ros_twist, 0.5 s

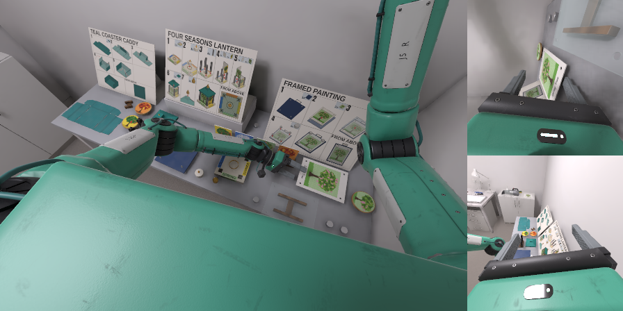R 596 66 660, 29 92 -26, 93 -20 32, 110. L 500 -154 65, -15 -95 -26, 4 26 -97, 80. Base. Camera 121 17 770, 48 13 -87, 26 -97 0

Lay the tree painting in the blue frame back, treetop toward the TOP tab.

right_twist: {linear: {x: 0.000, y: 0.000, z: 0.000}, angular: {x: 0.00, y: 0.00, z: 0.00}}
right_gripper: {position: 0.110}
left_twist: {linear: {x: -0.007, y: -0.042, z: -0.024}, angular: {x: 0.00, y: 0.00, z: 0.00}}
left_gripper: {position: 0.080}
cmd_vel: {linear: {x: 0.000, y: 0.000}, angular: {z: 0.000}}
